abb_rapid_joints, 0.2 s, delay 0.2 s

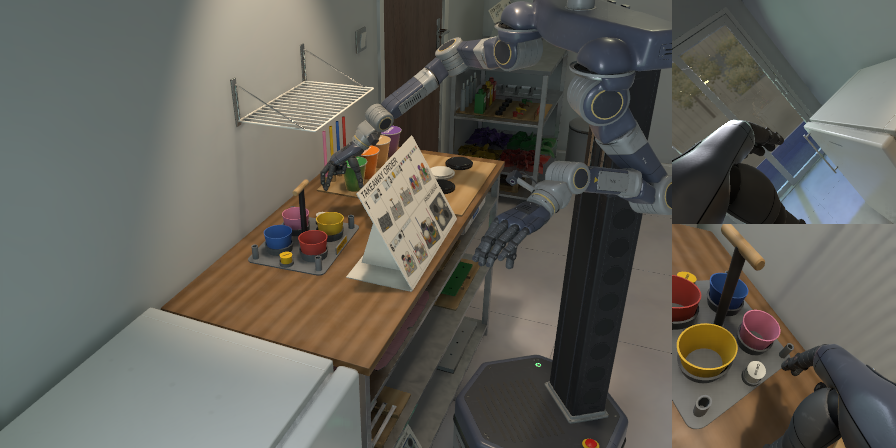R joints 70 72 -117 74 59 -23 35, 539 -396 115, 5 10 -99, 99 -12 3, 96, tips 15 -9 124, 24 101 126, 7 103 125, -10 40 66, -21 40 59. L joints -8 -32 37 136 3 -43 17, 360 388 287, 43 25 -87, -75 -43 -50, 96, tips 15 12 123, 21 -106 124, 4 -106 125, -13 -107 122, -28 -104 102. Torso joints 724. Base. Camera 828 1459 1009, -12 -87 -48, -99 16 -5
T_ROB_R: MoveAbsJ [70.4,72.1,-116.6,74.5,59.3,-22.8,35.1], vmax, fine, tool0;
T_ROB_R: g_MoveTo 96.0;
T_ROB_R: Set_thumb [14.9,-9.1,123.7];
T_ROB_R: Set_index [23.7,101.4,125.8];
T_ROB_R: Set_middle [6.5,103.5,125.5];
T_ROB_R: Set_ring [-10.0,40.2,65.6];
T_ROB_R: Set_little [-21.1,39.6,59.1];
T_ROB_L: MoveAbsJ [-8.3,-31.8,36.6,135.7,2.8,-42.9,17.0], vmax, fine, tool0;
T_ROB_L: g_MoveTo 96.0;
T_ROB_L: Set_thumb [15.0,12.0,123.1];
T_ROB_L: Set_index [21.1,-105.7,124.2];
T_ROB_L: Set_middle [4.0,-106.2,125.3];
T_ROB_L: Set_ring [-12.5,-106.9,121.5];
T_ROB_L: Set_little [-28.1,-104.4,102.2];
Set_torso [723.8];
Set_base [0.0,0.0,0.0];

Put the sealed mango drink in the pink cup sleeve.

T_ROB_R: MoveAbsJ [83.4,75.3,-117.3,72.9,92.8,-18.1,1.1], vmax, fine, tool0;
T_ROB_R: g_MoveTo 95.9;
T_ROB_R: Set_thumb [14.9,-9.2,123.6];
T_ROB_R: Set_index [23.9,103.3,125.7];
T_ROB_R: Set_middle [6.5,103.7,125.5];
T_ROB_R: Set_ring [-10.0,40.2,65.3];
T_ROB_R: Set_little [-20.8,39.6,59.1];
T_ROB_L: MoveAbsJ [-8.3,-31.8,36.5,135.7,2.7,-42.9,17.0], vmax, fine, tool0;
